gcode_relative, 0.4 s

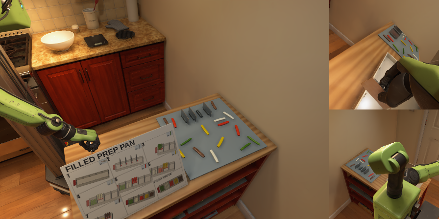R 210 -532 115, -6 -11 -99, 100 3 -7, 0, tips 15 38 124, 24 54 125, 7 51 126, -10 42 57. Base. Camera 299 -1123 830, 30 65 -69, 90 -43 -1

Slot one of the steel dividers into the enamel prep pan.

G91 G1 X1.4 Y-5.4 Z-0.6 A0.1 B-0.7 C0.8 S0.0
